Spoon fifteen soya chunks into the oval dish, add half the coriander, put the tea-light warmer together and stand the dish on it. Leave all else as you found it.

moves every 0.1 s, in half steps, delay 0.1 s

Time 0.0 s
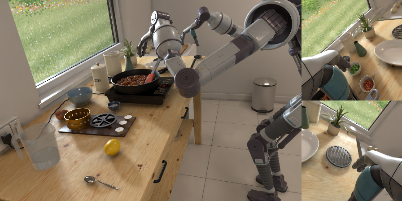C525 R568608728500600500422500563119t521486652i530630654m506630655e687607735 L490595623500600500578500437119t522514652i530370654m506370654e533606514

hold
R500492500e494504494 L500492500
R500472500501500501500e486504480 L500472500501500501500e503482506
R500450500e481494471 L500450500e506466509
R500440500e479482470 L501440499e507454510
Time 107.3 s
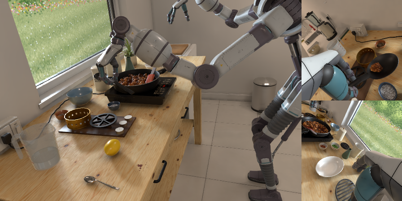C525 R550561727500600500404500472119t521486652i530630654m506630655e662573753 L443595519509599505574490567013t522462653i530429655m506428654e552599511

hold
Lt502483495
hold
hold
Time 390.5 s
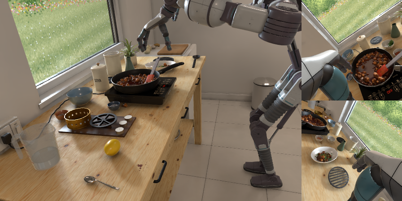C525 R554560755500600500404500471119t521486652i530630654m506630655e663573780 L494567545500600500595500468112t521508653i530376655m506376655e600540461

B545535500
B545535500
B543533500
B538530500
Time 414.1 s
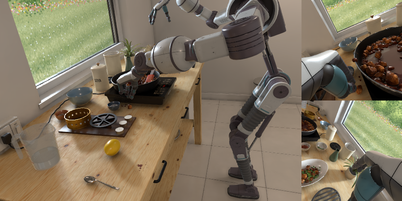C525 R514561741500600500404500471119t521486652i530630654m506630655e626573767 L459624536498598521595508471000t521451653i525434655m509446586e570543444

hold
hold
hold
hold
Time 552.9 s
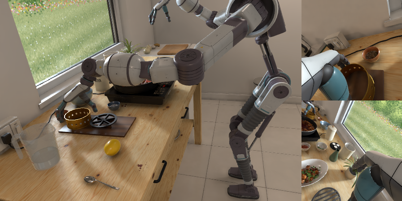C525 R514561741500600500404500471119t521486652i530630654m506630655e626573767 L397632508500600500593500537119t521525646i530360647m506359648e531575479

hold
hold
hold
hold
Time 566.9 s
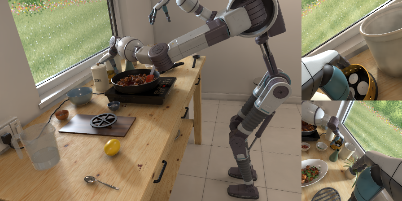C525 R514561741500600500404500471119t521486652i530630654m506630655e626573767 L411631657501600501597500477119t521511653i530366652m506371655e506583558

hold
hold
hold
hold
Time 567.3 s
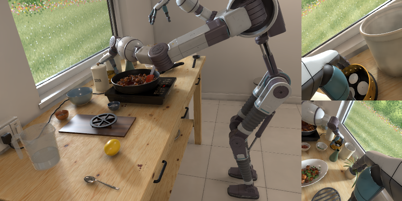C525 R514561741500600500404500471119t521486652i530630654m506630655e626573767 L411631657501600501597500477119t521511653i530367652m506371655e506583558

hold
hold
hold
L503500500t499483504i499508503m501511501
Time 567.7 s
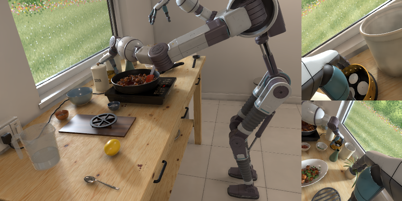C525 R514561741500600500404500471119t521486652i530630654m506630655e626573767 L411631657501600501597500477119t521511653i530367652m506371655e506583558

Lt500494502i500503501m500504501
Lt500501500i500501500m501500500
Li500499500m500500499
Li500496498m500499499
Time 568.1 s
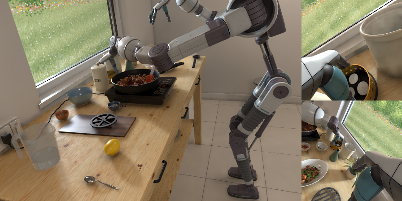C525 R514561741500600500404500471119t521486652i530630654m506630655e626573767 L411631658500600501597500477119t521514652i530366652m506371655e506583558

Lt500499500i500494497m500498499
Lt500501500i500494497m500497499
L499502499t500507496i500493495m500493496
Lt501513493i500491493m500490494
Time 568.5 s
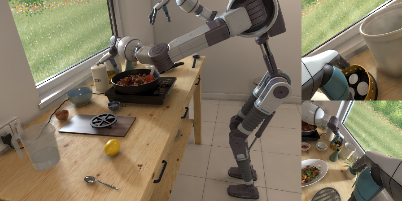C525 R514561741500600500404500471119t521486652i530630654m506630655e626573767 L411631658501600501597500477119t521514652i530364651m506368654e506583558

Lt500512493i500489490m500491494
Lt500506496i500496496m500495497
Lt500501499i500501501
Li500505504
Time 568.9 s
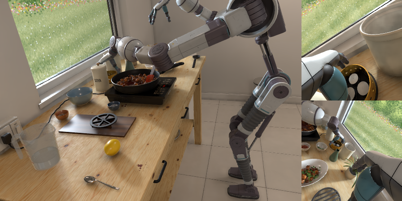C525 R514561741500600500404500471119t521486652i530630654m506630655e626573767 L411631657501600501597499477119t521526645i530354643m506358648e506583558

Li500505503
L500498500i500503502
L500484500
L500466500
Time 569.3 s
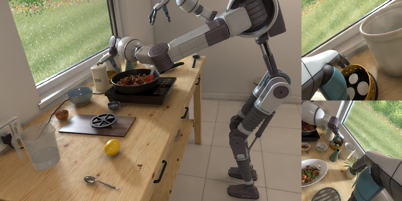C525 R514561741500600500404500471119t521486652i530630654m506630655e626573767 L411631657501600501597499477119t522525645i530359647m506358648e506583558

L500448500e492472497
L500442500e489468497
L500446500
L500462500
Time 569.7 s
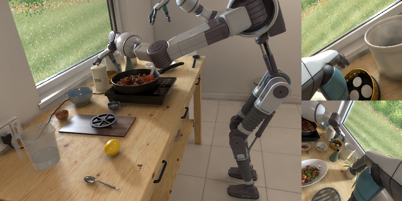C525 R514560741500600500404500471119t521486652i530630654m506630655e626573767 L411620657501600501597500477119t522525645i530359647m506358648e504577557

L499478501
hold
hold
hold
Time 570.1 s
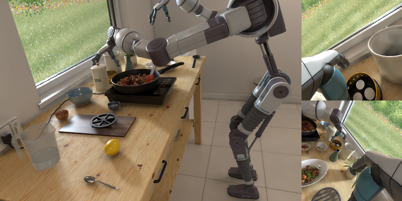C525 R514561741500600500404500471119t521486652i530630654m506630655e626573767 L411616657501600501597499477119t522525645i530359647m506358648e504576557

hold
hold
hold
hold
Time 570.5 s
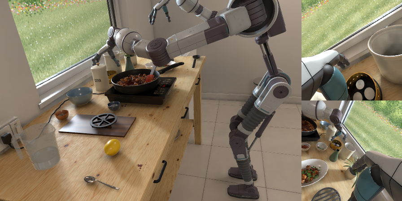C525 R514561741500600500404500471119t521486652i530630654m506630655e626573767 L411616657501600501597499477119t522525645i530359647m506358648e504576557

hold
hold
hold
hold
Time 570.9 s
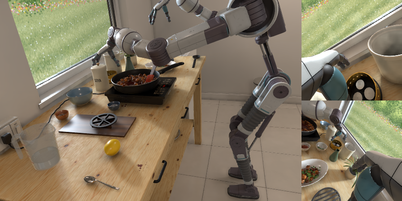C525 R514561741500600500404500471119t521486652i530630654m506630655e626573767 L411616657501600501597499477119t522525645i530359647m506358648e504576557

hold
hold
hold
hold
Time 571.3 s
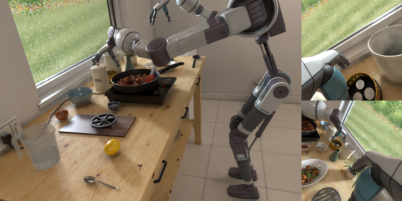C525 R514561741500600500404500471119t521486652i530630654m506630655e626573767 L411616657501600501597499477119t522525645i530359647m506358648e504576557

hold
hold
hold
hold
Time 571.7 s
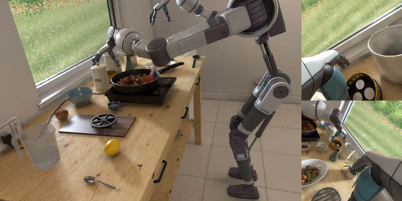C525 R514561741500600500404500471119t521486652i530630654m506630655e626573767 L411616657501600501597499477119t522525645i530359647m506358648e504576557

hold
hold
hold
hold
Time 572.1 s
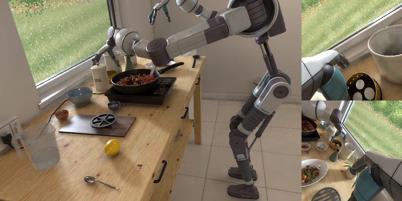C525 R514561741500600500404500471119t521486652i530630654m506630655e626573767 L411616657501600501597499477119t522525645i530359647m506358648e504576557

hold
hold
hold
hold
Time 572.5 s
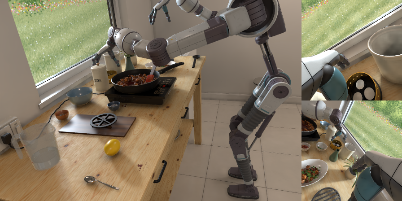C525 R514561741500600500404500471119t521486652i530630654m506630655e626573767 L411616657501600501597499477119t522525645i530359647m506358648e504576557

hold
hold
hold
hold
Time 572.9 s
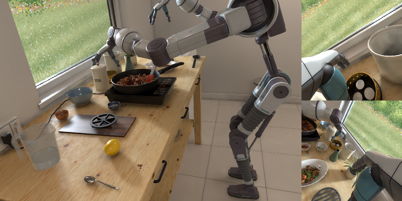C525 R514561741500600500404500471119t521486652i530630654m506630655e626573767 L411616657501600501597499477119t522525645i530359647m506358648e504576557

hold
hold
hold
hold
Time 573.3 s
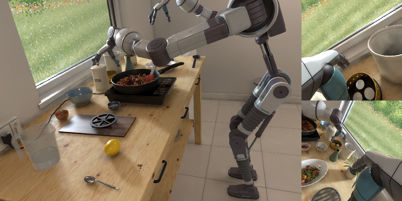C525 R514561741500600500404500471119t521486652i530630654m506630655e626573767 L411616657501600501597499477119t522525645i530359647m506358648e504576557

hold
hold
hold
hold
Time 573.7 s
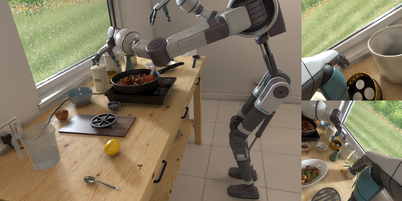C525 R514561741500600500404500471119t521486652i530630654m506630655e626573767 L411616657501600501597499477119t522525645i530359647m506358648e504576557

hold
hold
hold
hold
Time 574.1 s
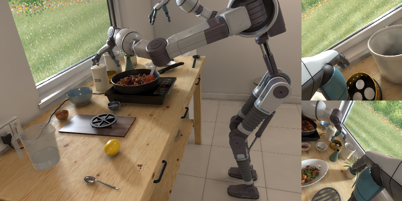C525 R514561741500600500404500471119t521486652i530630654m506630655e626573767 L411616657501600501597499477119t522525645i530359647m506358648e504576557

hold
hold
hold
hold
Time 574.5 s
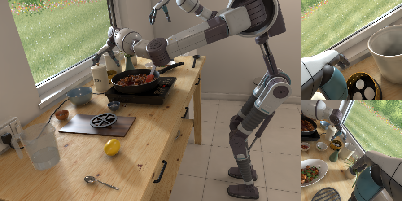C525 R514561741500600500404500471119t521486652i530630654m506630655e626573767 L411616657501600501597499477119t522525645i530359647m506358648e504576557

hold
hold
hold
hold
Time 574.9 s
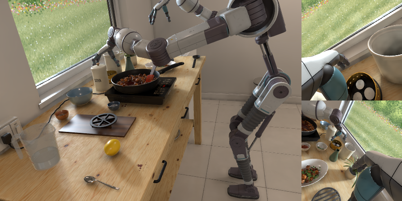C525 R514561741500600500404500471119t521486652i530630654m506630655e626573767 L411616657501600501597499477119t522525645i530359647m506358648e504576557

hold
hold
hold
hold
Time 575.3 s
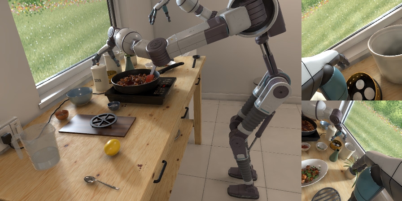C525 R514561741500600500404500471119t521486652i530630654m506630655e626573767 L411616657501600501597499477119t522525645i530359647m506358648e504576557

hold
hold
hold
Lt500499501i499501501m500505501
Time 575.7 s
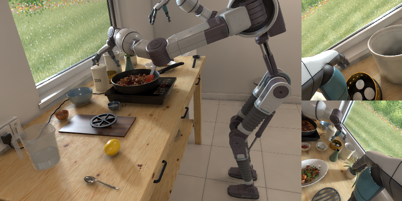C525 R514561741500600500404500471119t521486652i530630654m506630655e626573767 L411616657501600501597499477119t522525645i530359647m506358648e504576557

Lt500496503i497504503m500529500
Lt500491505i494508504m501570481
Lt500490506i493510505m502576455
Lt500491504m502552449
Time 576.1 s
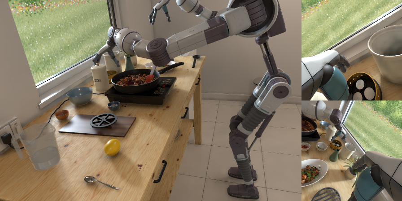C525 R514561741500600500404500471119t521486652i530630654m506630655e626573767 L411616657501600501597499477112t521520649i525365650m507411640e504576557

Lt500495502m502519468
Lt500498501m501504489
Lm500502494
hold
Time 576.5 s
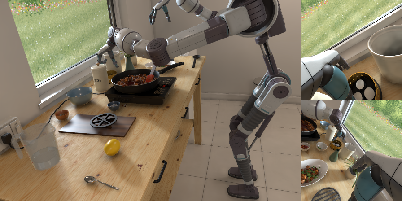C525 R514561741500600500404500471119t521486652i530630654m506630655e626573767 L411616657501600501597499477085t521513652i522370653m509445597e504576557

hold
Lm500500499
hold
hold
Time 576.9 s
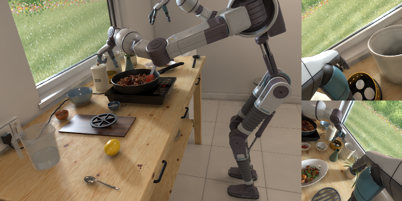C525 R514561741500600500404500471119t521486652i530630654m506630655e626573767 L411616657501600501597499477085t521514652i522370653m508446593e504576557

hold
hold
hold
L500474497t500497501i499510502
